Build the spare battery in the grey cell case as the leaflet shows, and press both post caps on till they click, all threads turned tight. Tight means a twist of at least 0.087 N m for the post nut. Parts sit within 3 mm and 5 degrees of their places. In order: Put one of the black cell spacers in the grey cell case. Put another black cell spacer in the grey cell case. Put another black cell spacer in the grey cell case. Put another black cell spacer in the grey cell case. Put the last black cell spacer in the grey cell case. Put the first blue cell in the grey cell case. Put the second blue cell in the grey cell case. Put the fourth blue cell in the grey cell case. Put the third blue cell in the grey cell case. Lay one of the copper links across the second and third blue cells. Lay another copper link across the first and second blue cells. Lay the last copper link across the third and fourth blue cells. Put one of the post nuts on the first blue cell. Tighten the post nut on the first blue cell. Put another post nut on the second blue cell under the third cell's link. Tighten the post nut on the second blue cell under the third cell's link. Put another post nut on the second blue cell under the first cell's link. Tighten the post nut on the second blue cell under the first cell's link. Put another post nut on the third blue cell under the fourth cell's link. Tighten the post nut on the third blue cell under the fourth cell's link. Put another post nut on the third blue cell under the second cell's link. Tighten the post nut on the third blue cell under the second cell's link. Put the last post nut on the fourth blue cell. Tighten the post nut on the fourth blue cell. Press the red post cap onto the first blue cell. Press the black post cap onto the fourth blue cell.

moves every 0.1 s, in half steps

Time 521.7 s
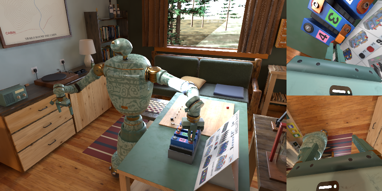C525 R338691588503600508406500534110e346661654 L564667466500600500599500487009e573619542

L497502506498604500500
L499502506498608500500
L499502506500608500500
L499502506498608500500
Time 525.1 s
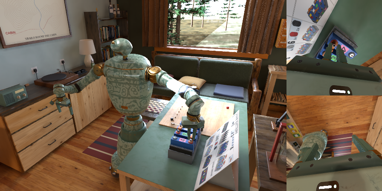C525 R338691588503600508406500534110e346661654 L564665466500600501400500493015e570624540

L499500508500392500500
L499500508500394500500
L499500506500394500500
L499502506500394502500
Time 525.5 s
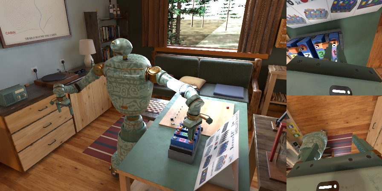C525 R338691588503600508406500534110e346661654 L564665466500600501434500425015e571623541

L499502506500394502500
L501500506500394500500
L499500506500394500500
L499502506502392500500
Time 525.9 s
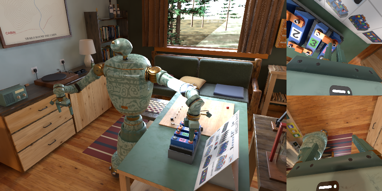C525 R338691588503600508406500534110e346661654 L564665466500600500506500400015e572621541

L499500506500394502500
L499500506500392502500
L501500506500394500500e475490479
L499500506500392500500
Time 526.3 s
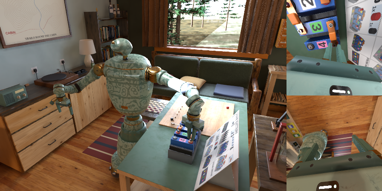C525 R338691588503600508406500534110e346661654 L564665466500600500574500433015e572620542

L499500506500394500500
L499502506500400502500
L501510504500430502500
L501518504500464500500
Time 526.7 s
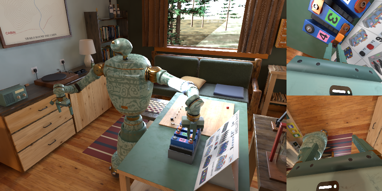C525 R338691588503600508406500534110e347661654 L564666466500600499600500494015e573619542

L499516506500488500500
hold
hold
L501500506500500500485
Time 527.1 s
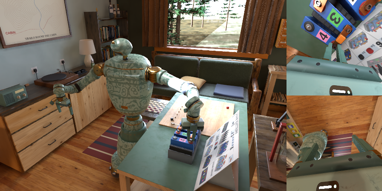C525 R338691588503600508406500534110e347661654 L564668466500600499600500499015e573619542

hold
hold
hold
L499500506500508502500
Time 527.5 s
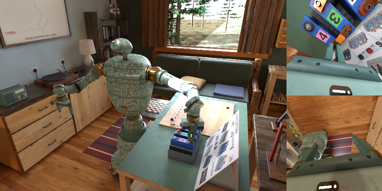C525 R338691588503600508406500534110e347661654 L564668466500600500600500500009e573619542

L499500506500544502500
L499500506498582500500
L499500506498604500500
L499500506498608500500
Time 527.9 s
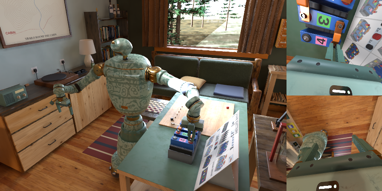C525 R338691588503600508406500534110e346661654 L564668466500600500587500451009e573620542

L499500506498608500500
L499500506498610500500
L499500506500608500500
L499500506498608500500e469504474
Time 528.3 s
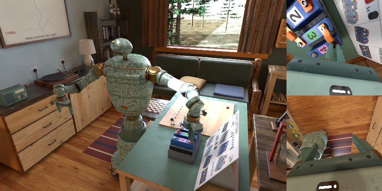C525 R338691588503600508406500534110e346661654 L564668466499600500528501404009e572622541

L499500506498608500500
L499500506498608500500
L499500506498610500500
L499500506498608502500
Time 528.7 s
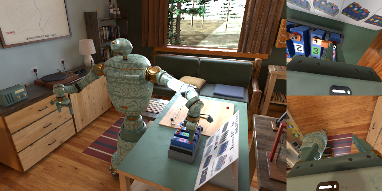C525 R338691588503600508406500534110e346661654 L564668466500600501450501413009e571623541

L499500506498606502500
L499500506498606500500
L499500506498610500500
L499500506498608500500
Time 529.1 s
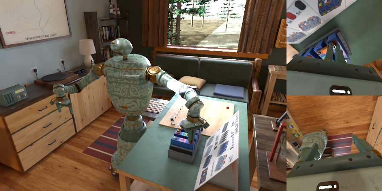C525 R338691588503600508406500534110e346661654 L564668466500600501404500474009e570625541

L499500506498608500500e471502476
L501500506498608500500
L501500506500608502500
L501500506500598500500
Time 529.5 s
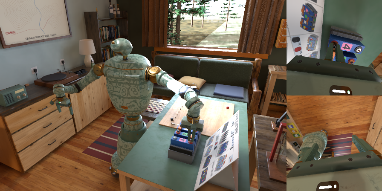C525 R338691588503600508406500534110e346661654 L564668466500600501413500549009e570625541

L499500506498566500500
L499500506498526500510
L499500506500504502503
hold
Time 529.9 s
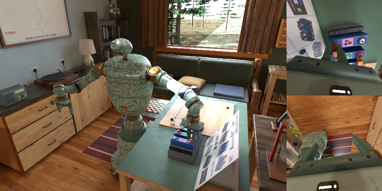C525 R338691588503600508406500534110e346661654 L564668466501600501431500573012e570626540

hold
hold
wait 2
L501490508
L501480508498492500500
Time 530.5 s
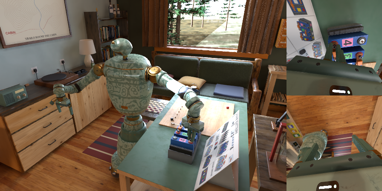C525 R338691588503600508406500534110e346661654 L564667466500600501431499572012e570626540

L499484506498456500500
L499494506500418500504
L499500506500398502500
L499502508500394502500
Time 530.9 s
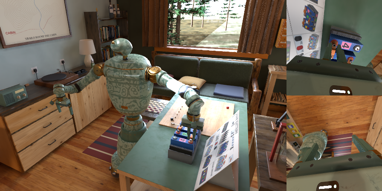C525 R338691588503600508406500534110e346661654 L564665466500600501405500531016e570624540

L499502508500392500500
L499500506500392500500
L499500506500394500500
L501500506500394502500
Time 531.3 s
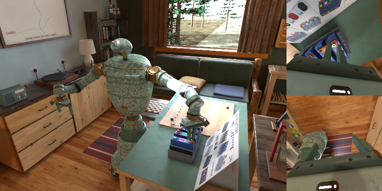C525 R338691588503600508406500534110e346661654 L564665466500600501410500455016e571623541

L499500506500394502500
L499500506500392500500
L499502506502394500500
L499502506500394500500
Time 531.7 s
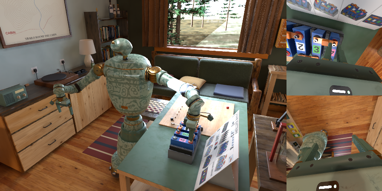C525 R338691588503600508406500534110e346661654 L564665466499600501468500405016e571621541

L499500506500394500500
L501500508500394502500
L499500506500392502500
L499500506500394500500
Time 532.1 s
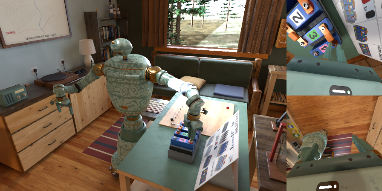C525 R338691588503600508406500534110e346661654 L564665466499600500543500410016e572620542

L499500506500394500500
L499500506500394500500
L501502506502394502500
L499502504500398502500
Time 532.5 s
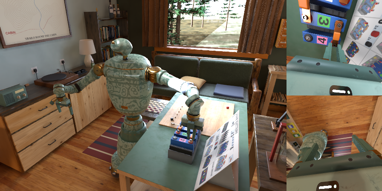C525 R338691588503600508406500534110e346661654 L564665466500600500594500465016e572619542

L499510504500428500500
L499518506500464500500
L501516506
hold
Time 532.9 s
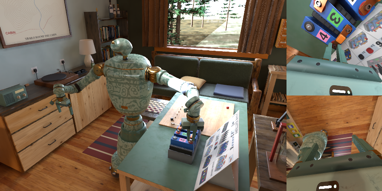C525 R338691588503600508406500534110e346661654 L564668466500600500600500499016e573619542

L499502506500500500500
L499500506500500500484
L499500506
hold
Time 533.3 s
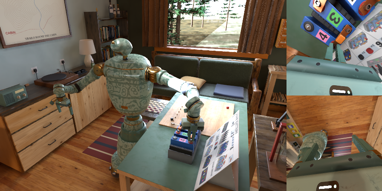C525 R338691588503600508406500534110e346661654 L564668466500600500600500499010e573620542

hold
L499500506498506500500
L499500506498542500500
L499500506500584502500
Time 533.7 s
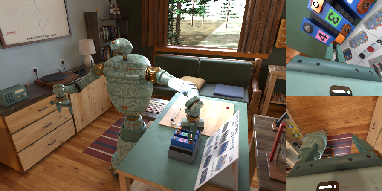C525 R338691588503600508406500534110e346661654 L564668466500600499599500488009e573620542

L499500506500604502500
L499500506498608500500
L499500506498608500500e469504476
L499500506498608500500
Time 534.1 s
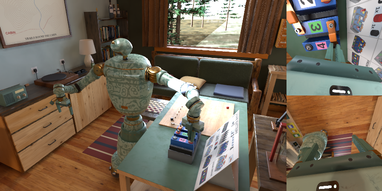C525 R338691588503600508406500534110e346661654 L564668466499600500562501422009e572621542

L499500506498608500500
L499500506498608500500
L499500506498608500500
L499500506498610500500
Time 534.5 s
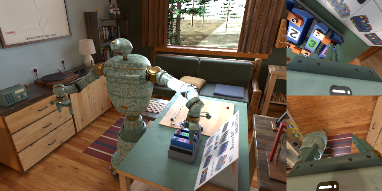C525 R338691588503600508406500534110e346661654 L564668466499600501489501401009e571622541

L499500506498610500500
L499500506498608500500
L499500506498606502500
L499500506498610502500
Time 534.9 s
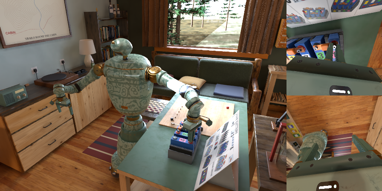C525 R338691588503600508406500534110e346661654 L564668466500600501422500438009e570624541

L501500506498610500500e471504478
L501500506498608500500
L499500506498606502500
L499500506498608500500
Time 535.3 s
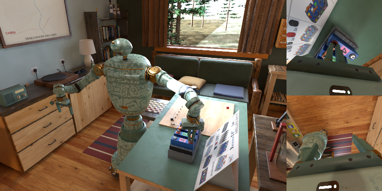C525 R338691588503600508406500534110e346661654 L564668466500600501401500512009e570625541

L499500506498610500500
L499500506498602500500
L499500506498562502500
L499500506500524502510
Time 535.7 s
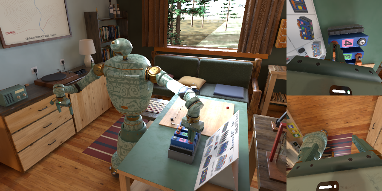C525 R338691588503600508406500534110e346661654 L564668466501600501429500571009e570627541

L499500506500504500503
hold
hold
hold
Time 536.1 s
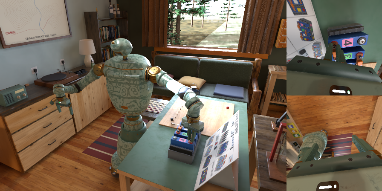C525 R338691588503600508406500534110e346661654 L564668466501600501431500572012e569627540

hold
hold
L501488506
L501478506500492502500
L499484508500456502500
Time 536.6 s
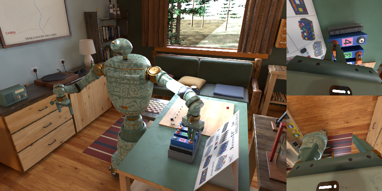C525 R338691588503600508406500534110e346661654 L564666466500600501430499571012e569626540

L499494508500418500503
L499500508500398500500
L499500506500392500500
L499500506500392500500
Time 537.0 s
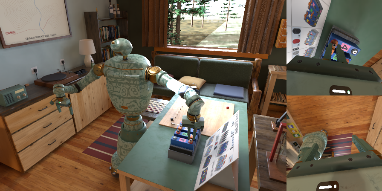C525 R338691588503600508406500534110e346661654 L564665466500600501401500512015e570624540

L499500506500394500500
L499500508500394500500
L499500508500394500500
L499502506500394500500
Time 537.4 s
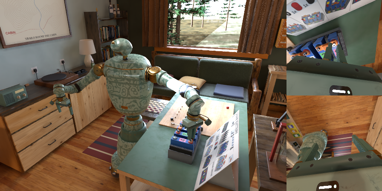C525 R338691588503600508406500534110e346661654 L564665466500600501421500439015e570623540

L499502506500394500500
L499500506498394502500
L499500506500394500500
L499500506500392500500
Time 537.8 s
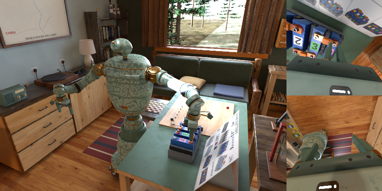C525 R338691588503600508406500534110e346661654 L564665466499600500486500401015e571621541

L499500506500392500500
L501502506500392502500
L501502506500392502500
L499500506500392500500
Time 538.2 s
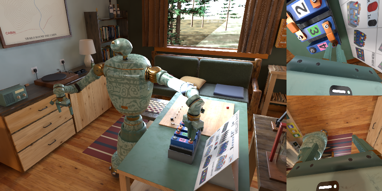C525 R338691588503600508406500534110e346661654 L564665466499600500560500420015e572620542

L497500506500394500500
L499500506500394502500
L501502506502400502500
L501512506500428500500
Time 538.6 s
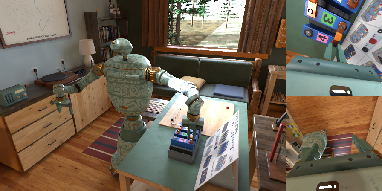C525 R338691588503600508406500534110e346661654 L564665466500600500599500483015e573619542

L499520506500462500500
L499516506
hold
hold
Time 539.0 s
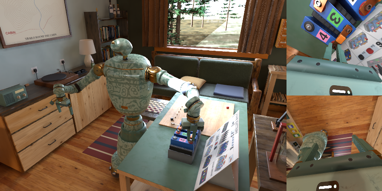C525 R338691588503600508406500534110e346661654 L564668466500600500600500500015e573620542

L499502506500500500485
hold
hold
hold
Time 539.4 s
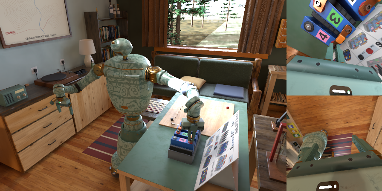C525 R338691588503600508406500534110e346661654 L564668466500600500600500500009e573620542

L499502506498508500500
L499502506498544500500
L499502506500584502500e471502478
L499502506500602502500
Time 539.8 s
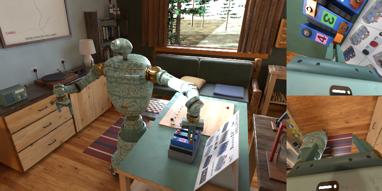C525 R338691588503600508406500534110e346661654 L564668466500600500595500469009e573620542

L499502506498606500500
L499502506498610500500
L499502506500610500500
L499502506498608500500
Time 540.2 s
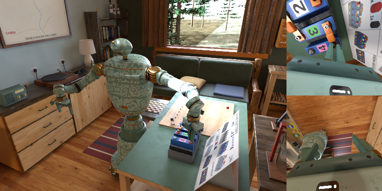C525 R338691588503600508406500534110e346661654 L564668466499600500546501411009e572621542

L499500506498608500500
L499500506498608500500
L499500506498608500500
L499500506498608500500
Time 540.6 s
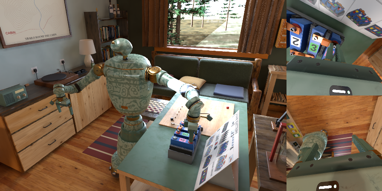C525 R338691588503600508406500534110e346661654 L564668466500600500469500405009e571623541

L499500506500608502500
L499500506500608502500
L499500506498610500500e471504478
L499500506496608499500
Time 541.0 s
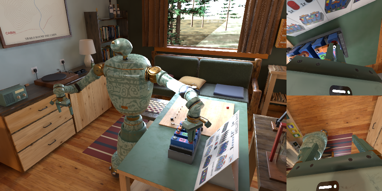C525 R338691588503600508406500534110e346661654 L564668466500600501411501455009e570624541

L499500506498608502500
L499500506500608500500
L499500506498608500500
L499500506498608502500
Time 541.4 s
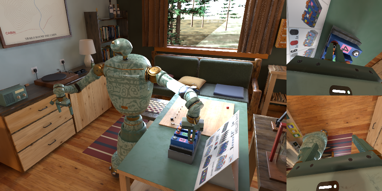C525 R338691588503600508406500534110e346661654 L564668466501600501405500532009e570626541

L501500506498600502500
L501500506498564500500
L501500506498526500510
L499500506500504500503
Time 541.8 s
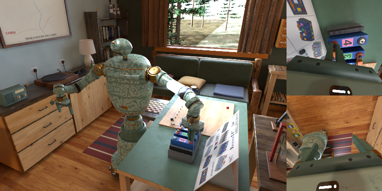C525 R338691588503600508406500534110e346661654 L564668466500600501431500573017e570627541

hold
hold
hold
hold
hold
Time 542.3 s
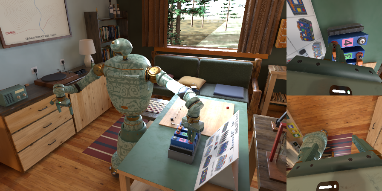C525 R338691588503600508406500534110e346661654 L564668466500600501431500572012e569627540

L501490508
L501480508498492500500
L499484506498456500500
L499494506500418502503
